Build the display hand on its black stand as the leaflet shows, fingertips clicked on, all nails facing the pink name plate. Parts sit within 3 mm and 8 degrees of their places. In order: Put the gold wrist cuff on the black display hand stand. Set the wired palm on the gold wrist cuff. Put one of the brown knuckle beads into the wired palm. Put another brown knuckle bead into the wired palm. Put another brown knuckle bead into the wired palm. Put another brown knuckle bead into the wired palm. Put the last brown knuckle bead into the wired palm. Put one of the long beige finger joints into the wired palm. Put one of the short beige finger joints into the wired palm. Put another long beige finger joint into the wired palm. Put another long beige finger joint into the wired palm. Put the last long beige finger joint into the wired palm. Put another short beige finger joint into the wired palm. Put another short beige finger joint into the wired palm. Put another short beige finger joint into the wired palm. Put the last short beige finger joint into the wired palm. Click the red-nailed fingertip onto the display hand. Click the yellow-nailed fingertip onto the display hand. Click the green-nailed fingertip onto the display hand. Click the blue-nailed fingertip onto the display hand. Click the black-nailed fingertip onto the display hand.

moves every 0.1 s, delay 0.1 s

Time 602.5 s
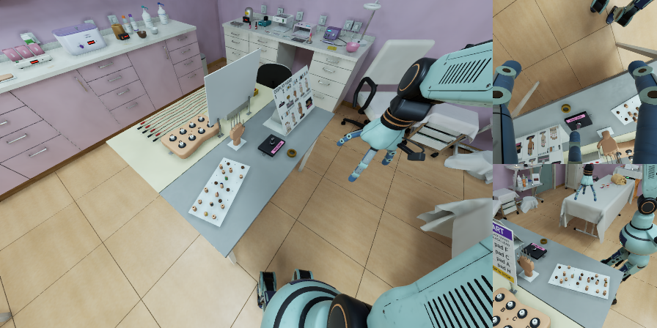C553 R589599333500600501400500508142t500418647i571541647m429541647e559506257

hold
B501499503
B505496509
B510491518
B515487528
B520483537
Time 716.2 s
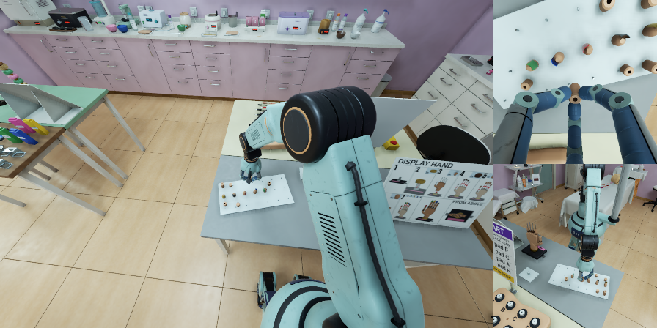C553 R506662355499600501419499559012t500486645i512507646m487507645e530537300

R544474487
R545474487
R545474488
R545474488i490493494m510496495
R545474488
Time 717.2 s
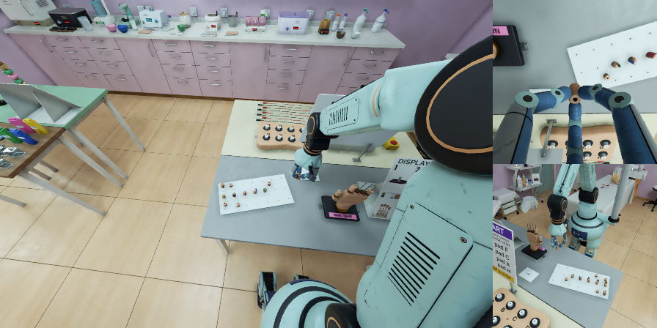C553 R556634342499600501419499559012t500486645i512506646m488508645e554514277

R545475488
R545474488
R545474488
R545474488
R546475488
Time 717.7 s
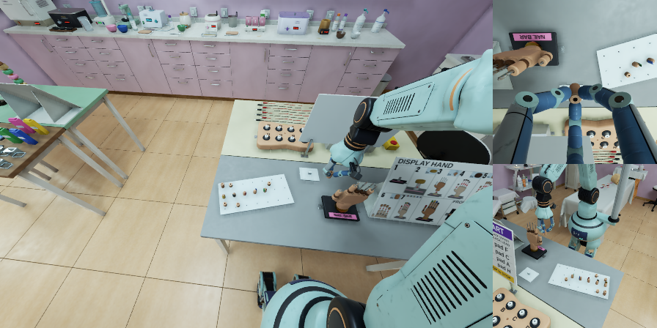C553 R580620335499600501419499559012t500486645i512506646m488508645e560509266

R546476488
R546480488
R544485488
R537497490i489495494m509494495
R528508493
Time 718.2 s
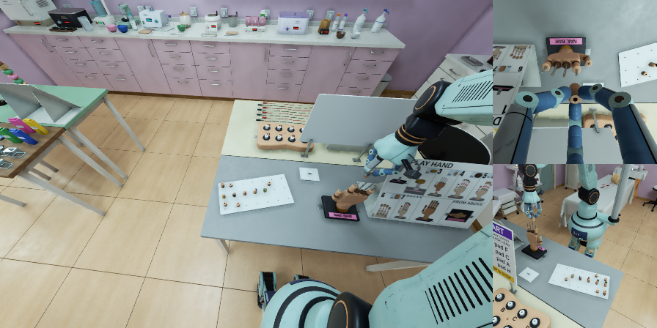C553 R605608328499600501419499559012t500486645i512506646m488508645e565507261

R515512497
R505510498
R501506499
hold
hold
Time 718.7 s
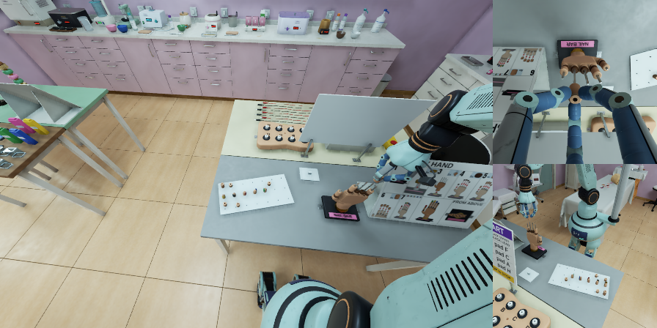C553 R613612326500600500419500559012t500486645i512507646m487507645e568509264

hold
R500504500500499500500
R500509500
R500512500500500501500
R500513500
R500518500
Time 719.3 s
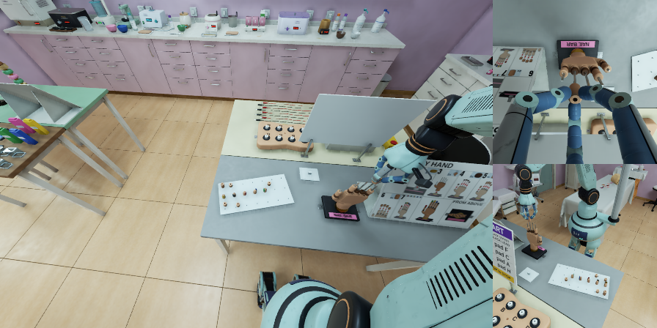C553 R613615326500600500419499558012t500486645i512507646m487507645e569510265

R500523500
R500526500
R500526500
R500520500
R500512500t500506498i492495496m507497497
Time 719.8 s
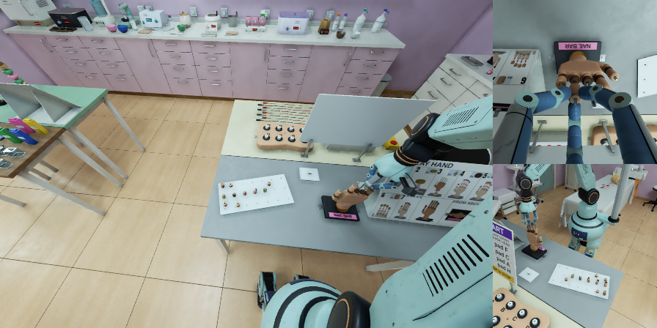C553 R613628326499600500419499559012t500486645i512507646m487507645e573513270

R499506500t500502499i497498499m503499499
Rt500499500i501501500m499501500
Rt500497500i503502500m497501500
Rt500496500m497502500
Ri502501500
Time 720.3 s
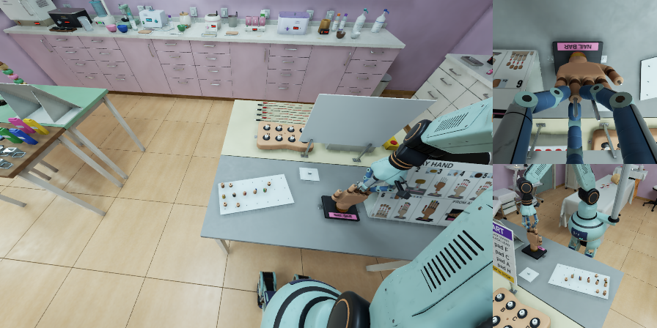C553 R613631326499600500419499559016t500484646i514508646m486508646e574514272

Ri503502500
Rt500498500m498501500
Ri503501500
Rt500498501m498501501
Ri501501501
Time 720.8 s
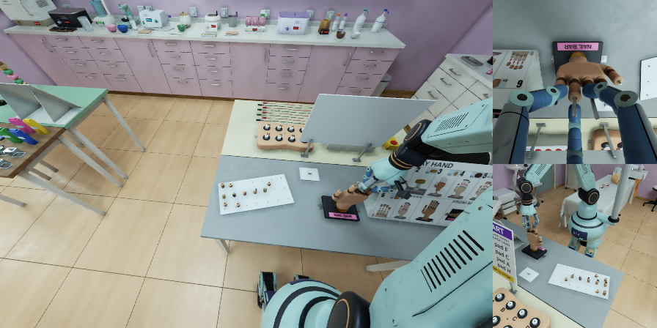C553 R613631326499600500419499559025t500480646i518510646m482510646e574514272

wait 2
R500495500
R500487500
R500476500
R498468501
R489469503
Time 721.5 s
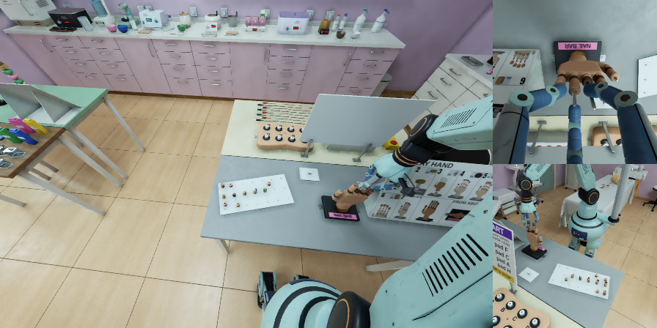C553 R613625326499600500419499559027t500479647i518511647m481510647e572512269

R478475505
R464487507
R453498509
R448507511
R448512511
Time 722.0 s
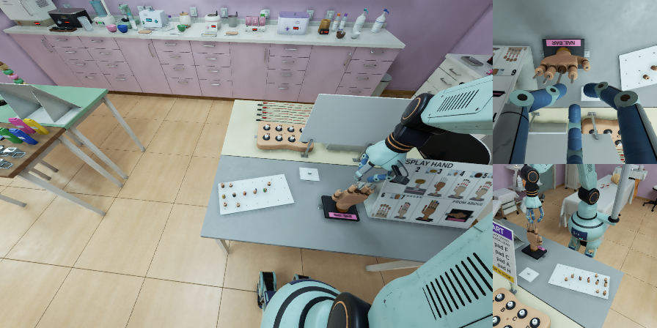C553 R598615329500600500419500559027t500479647i518511647m481510647e564508263

R449516510
R451519510
R450522510
R451523510
R451523510
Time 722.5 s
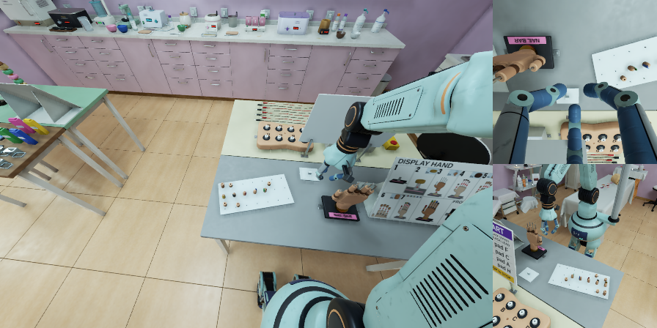C553 R570624334500600500419500559027t500479647i518511647m481510647e558509267

R451523510
R451523510
R451523510
R451523510
R450523511
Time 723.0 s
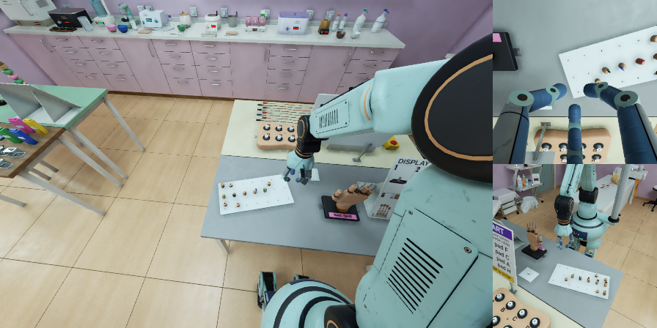C553 R546635339500600500419500559027t500479647i518511647m481510647e550514277

R451523510500500500500
R452523510
R451524510
R451523511
R451522511
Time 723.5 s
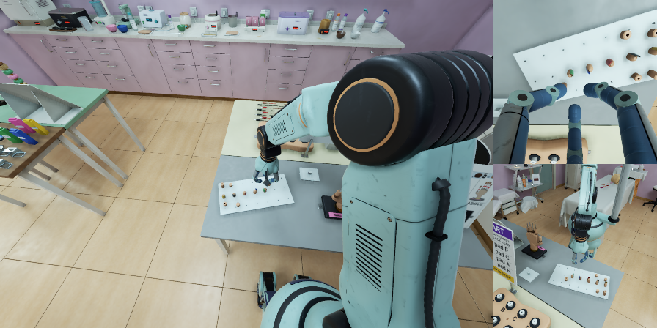C553 R519647344500600500419501559027t500479647i518511647m481510647e537524289

R451523510
R451523510
R451523510
R452523510
R455521509
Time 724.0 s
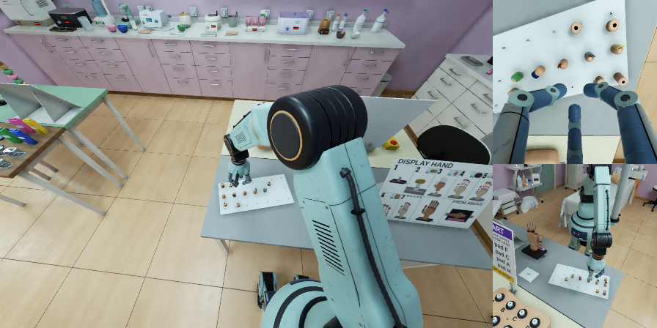C553 R489661350500600499419501559027t500479647i518511647m481510647e521538298

R461518508
R470515507
R480510505
R488506502
R494502501
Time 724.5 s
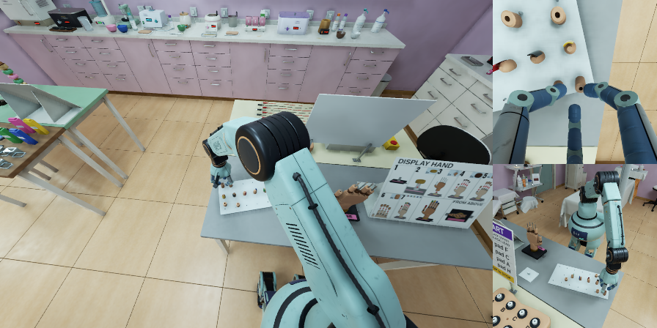C553 R470670354500600499419500559027t500479647i518511647m481510647e510551302

hold
hold
hold
hold
R500506500
R500511499
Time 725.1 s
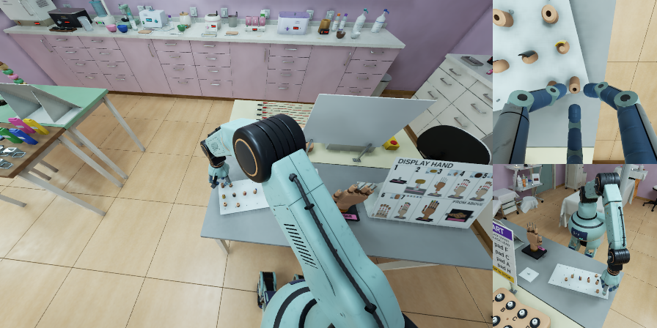C553 R469670354500600500419500559027t500479647i518511647m481510647e509552302

R500513499
R500510500
R500506500
hold
hold
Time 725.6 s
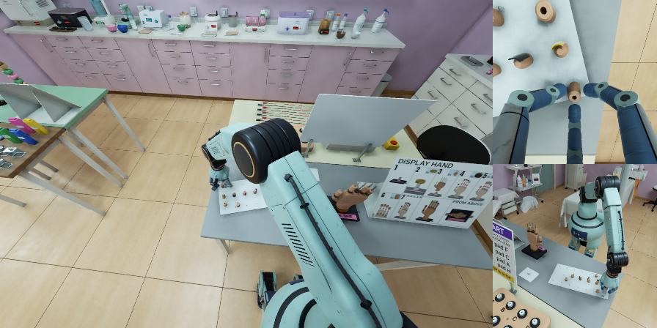C553 R469675354500600500419500559027t500479647i518511647m481510647e508555303

Rt500506500i495497500m505498500
hold
Rt500506500i495497500m505497500
Rt500502499i498498499
Rt500504498i494496497m505497497
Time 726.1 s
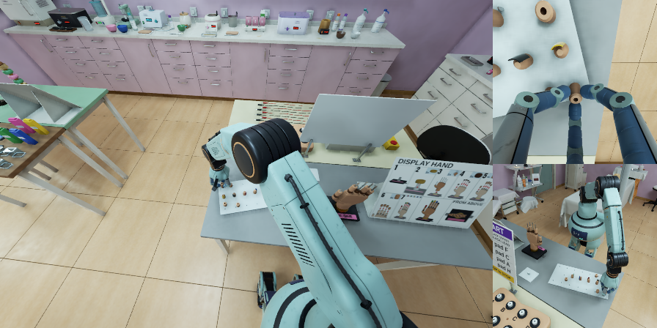C553 R469676354500600500419500559016t500485647i514508647m486508647e508555303

Rt500508497i490494495m509495495
Rt500510495i487493493m512493493
hold
hold
R500495500t500508496
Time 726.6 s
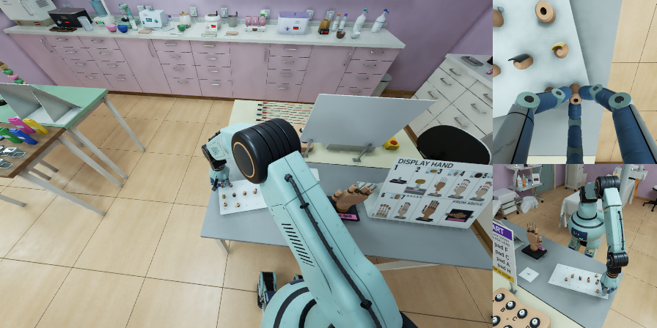C553 R469676354500600500419500559012t500487646i512507646m487507646e508555303

R502489500
R508482499
R517477497
R531476494500500499500
R542477491
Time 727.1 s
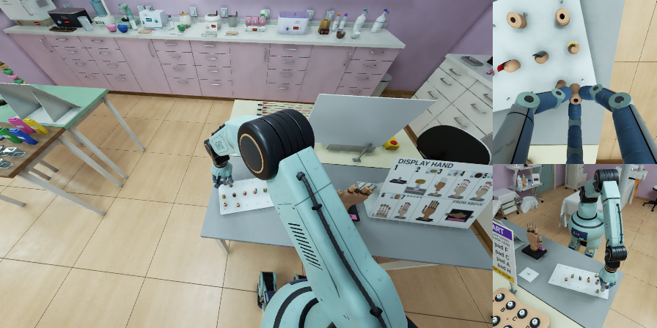C553 R474667353500600500419500559012t500487646i512507646m487507646e512549301

R547477490
R547478490
R548478490
R548478491
R548478491
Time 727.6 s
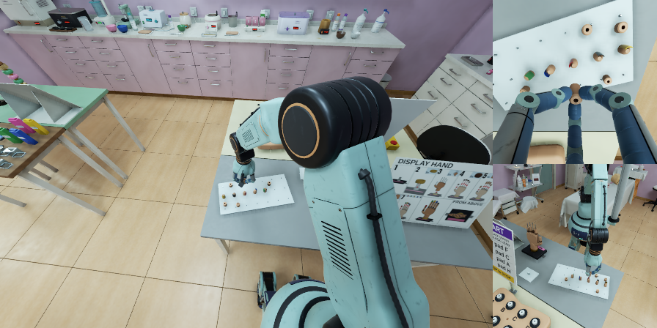C553 R497656348500600501419499559012t500487646i512507646m487507646e527532295

R548478490
R547478490
R548478490
R548478490
R548478491
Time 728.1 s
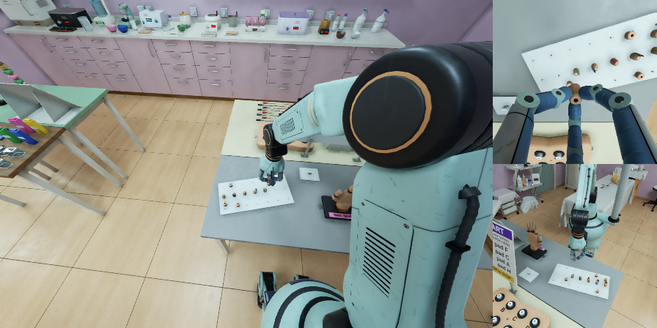C553 R523644343500600501419500559012t500487646i512508646m487507646e541520285

R547479491
R548478491
R548478490
R548478491
R548478491
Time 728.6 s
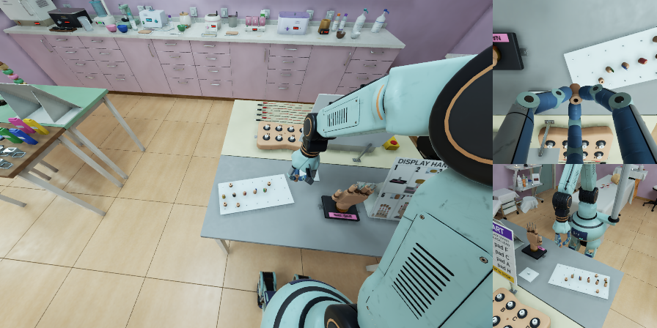C553 R549632338500600501419500559012t500487646i512508646m487507646e552512274

R548478491
R548479491
R548479491
R548479491m512495494
R548480491
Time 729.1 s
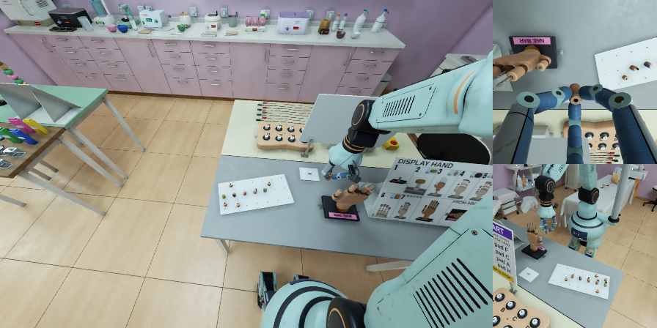C553 R578619332500600501419500559012t500487646i512508646m487507646e559508264

R548483491
R547485491
R541490492
R532494494
R522497496
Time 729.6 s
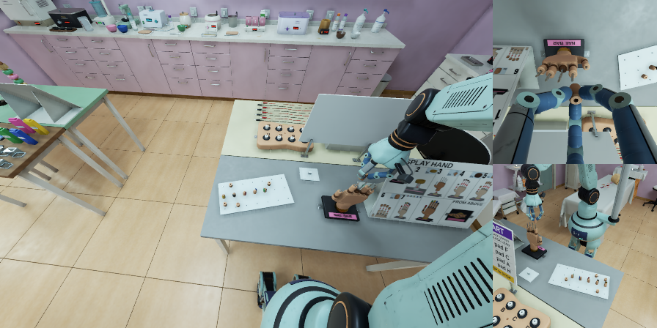C553 R600612328500600500419500558012t500487646i512507646m487508646e564507262

R513499498500500500500
R506500499
R502500500
R500500500500500499500
hold
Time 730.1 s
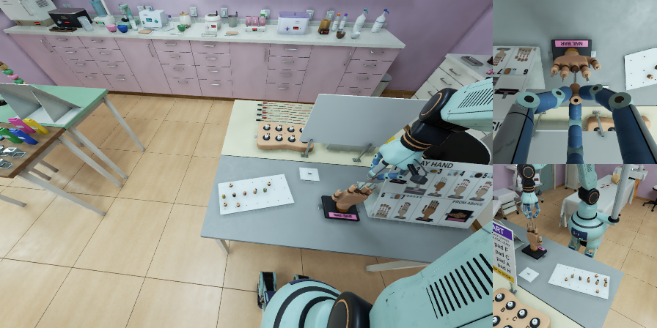C553 R607611327500600500419500558012t500487646i512507646m487508646e566508262

R500501500
R501504500501500501500
R501508499502500502500
R501510499502500502500
R500512499
